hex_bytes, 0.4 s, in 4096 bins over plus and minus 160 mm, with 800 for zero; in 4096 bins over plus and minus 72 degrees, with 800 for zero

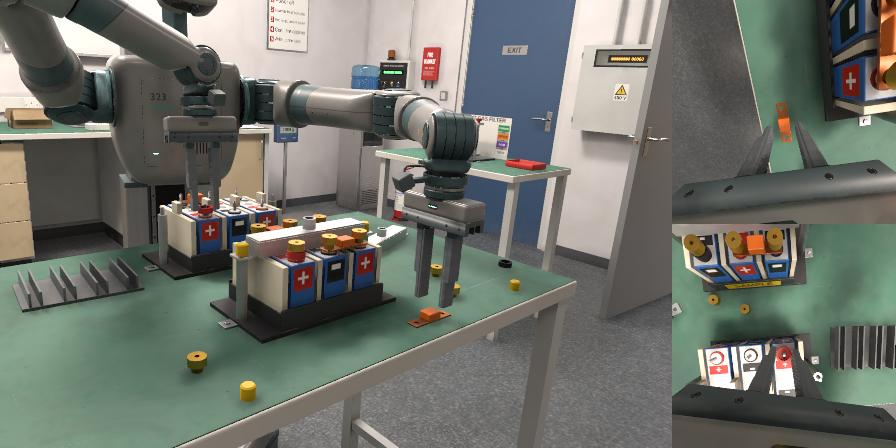R -242 244 1005, 7 99 -12, -89 1 -46, 28. L 179 332 818, 0 100 0, -64 0 77, 40. Base. Camera 378, 1 26 97, 100 -5 0

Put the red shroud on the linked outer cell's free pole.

7F87FB821800800800B3D800800800800800800AF6800800800
